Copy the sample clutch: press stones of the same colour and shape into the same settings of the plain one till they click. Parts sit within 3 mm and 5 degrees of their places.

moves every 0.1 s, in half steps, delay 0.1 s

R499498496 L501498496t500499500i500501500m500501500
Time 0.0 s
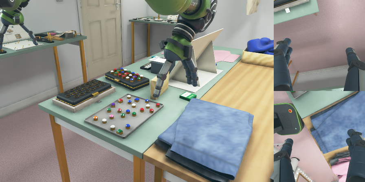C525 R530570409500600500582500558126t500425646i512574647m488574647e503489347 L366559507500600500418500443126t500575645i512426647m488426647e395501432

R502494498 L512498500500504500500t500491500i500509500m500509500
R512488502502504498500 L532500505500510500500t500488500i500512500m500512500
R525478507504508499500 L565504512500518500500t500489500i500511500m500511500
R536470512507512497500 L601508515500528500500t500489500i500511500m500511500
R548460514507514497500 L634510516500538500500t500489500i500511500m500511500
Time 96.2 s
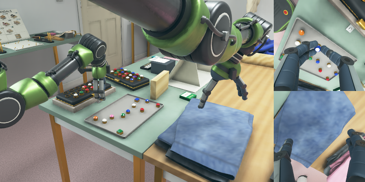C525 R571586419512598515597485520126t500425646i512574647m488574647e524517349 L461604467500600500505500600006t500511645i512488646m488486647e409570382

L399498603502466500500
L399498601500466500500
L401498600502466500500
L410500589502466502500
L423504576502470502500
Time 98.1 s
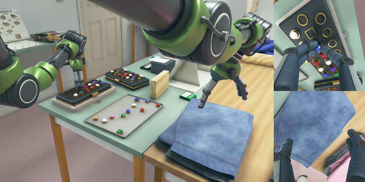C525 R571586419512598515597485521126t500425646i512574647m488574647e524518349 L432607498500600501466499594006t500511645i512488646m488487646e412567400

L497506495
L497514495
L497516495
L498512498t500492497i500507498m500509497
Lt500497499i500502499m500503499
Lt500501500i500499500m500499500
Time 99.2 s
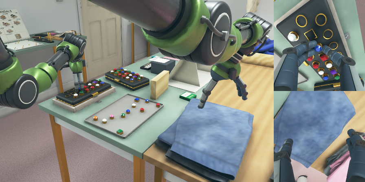C525 R571586419512598515597485521126t500425646i512574647m488574647e524517349 L431609498500600500466500594014t500515645i512485646m488484646e412567399

L512472464479500494500i500498500m500499500
L511498466479500494500t500501500m500501500
L506518479
L500530490
L498534491
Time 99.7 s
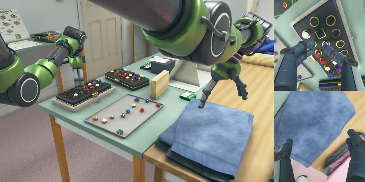C525 R571586419512598515597485520126t500425646i512574647m488574647e524517349 L433605493503599490466510594020t500519645i512481646m488481647e412567401

L498532489
hold
Lt500504502
Lt500504503
Lt500505503
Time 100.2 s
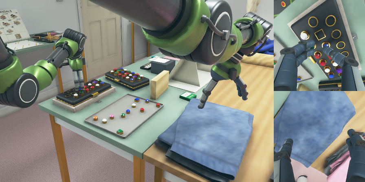C525 R571586418512598515597485521126t500425646i512574647m488574647e525517349 L433606493503600493466508594018t500517643i512481646m488482647e412567400

Lt500506504
L500512490
L499490494t500507505
L507480487494492499500t500504502
L518482473496478501500t500498499i500503499m500504499
L532486454504454501500t500490496i500507498m500508498
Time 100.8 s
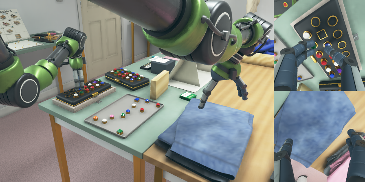C525 R571586419512598515597485520126t500425646i512574647m488574647e525517349 L434604491503599490463510592021t500520646i512482646m488482646e413567400

L543492431515428497500t500486494i500511497m500511496
L550496418526408491500t500499501i500500501m500500501
L553498413530396484500t500502501i500498501m500499501
L554500415530392476500t500499500i500501500m500501500
L554502417527390467500t500503501i500499501m500497501
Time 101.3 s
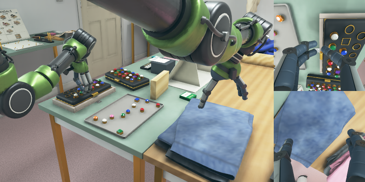C525 R571586419512598515597485520126t500425646i512574647m488574647e524518349 L444604476511599510416504554009t500513644i512486645m488488645e411569388

L552504417524392456500t500503502i500499501m500497501
L550504417519394447500
L550504417510398443500
L538504436502422453500
L522502462496454471500
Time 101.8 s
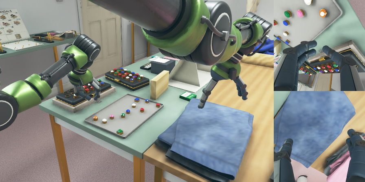C525 R571586419512598515597485521126t500425646i512574647m488574647e524517349 L454604462525590536405530492013t500516646i512486646m488485646e406570378

L509502486
hold
hold
hold
hold
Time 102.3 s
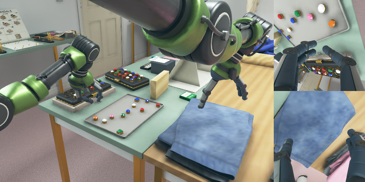C525 R571586419512598515597485520126t500425646i512574647m488574647e524517349 L456605459528588537410538479013t500516646i512486646m488485646e405570376

L517494506504492489500
L536492514509482477500
L560488517510462463500
L574488516506446452500
L579492504495430446500
L573498491485420444500
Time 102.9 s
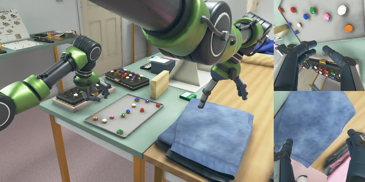C525 R571586419512598515597485520126t500425646i512574647m488574647e524517349 L467603462536579549426556463013t500516646i512486646m488485646e406570377

L563506474474412450500
L551516460462408455500
L541526443452408465500
L532534427442410476500
L523538409433412486500
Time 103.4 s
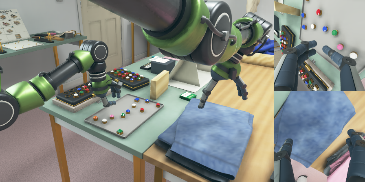C525 R571586419512598515597485520126t500425646i512574647m488574647e524517349 L479606456528580553485558420013t500516646i512486646m488485646e408570379

L516540393427414495500
L510536384425420505500
L507528381428430512500
L503518396438444514500
L501510418452460513500
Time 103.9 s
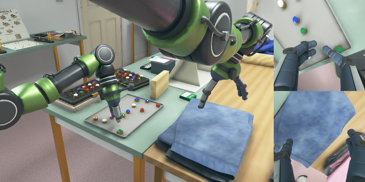C525 R571586419512598515597485520126t500425646i512574647m488574647e524517349 L481613435508597522534518408013t500516646i512486646m488485646e409570380

L498504451470476508500
hold
hold
hold
hold
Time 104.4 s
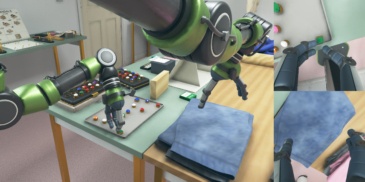C525 R571586419512598515597485520126t500425646i512574647m488574647e524517349 L481615424501600501550500413013t500516646i512486646m488485646e409570380

hold
hold
hold
L498500500
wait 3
L500508500
L500516500
L502520500
L502516500
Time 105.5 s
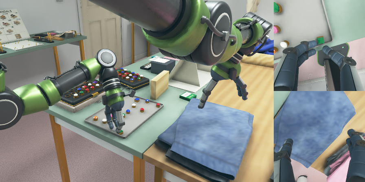C525 R571586419512598515597485520126t500425646i512574647m488574647e524517349 L481616425501600500550500413013t500516646i512486646m488485646e410570380

L501510506
L501504513
L501500516
L503500517
L503500515
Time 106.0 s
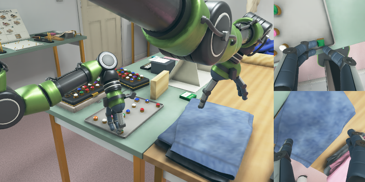C525 R571586419512598515597485520126t500425646i512574647m488574647e524517349 L482618427501600500550500413013t500516646i512486646m488485646e411570382

L503500515
L501498515
L501498513
L500498508
L501498504t500504499i500495500m500496500
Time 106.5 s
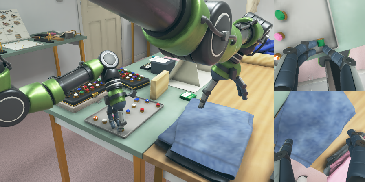C525 R571586419512598515597485520126t500425646i512574647m488574647e524517349 L482618430501600500550500413013t500516646i512486646m488485646e413570384

L500488500t500505499
L499478496500498500500
L501476496500486500500t500502500
L503482496500472500500
L506492499500446500500
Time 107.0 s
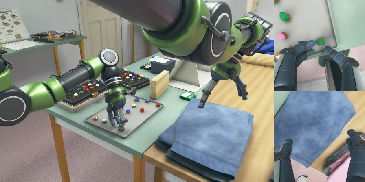C525 R571586419512598515597485520126t500425646i512574647m488574647e524517349 L483616430501600500551500414022t500521645i512481646m488481646e412570384

L510496502500424500500
L510498502500408500500
L511498504500402500500
L510498502500406498500
L510498502500414498500
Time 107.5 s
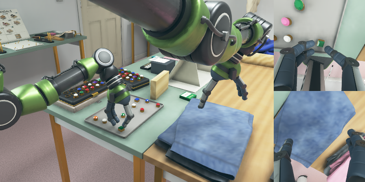C525 R571586419512598515597485520126t500425646i512574647m488574647e524518349 L484615431500600500587501451023t500521645i512481646m488481646e408570379

L508498502500430498500
L504498501500448498500
L502498498500470498500
hold
hold
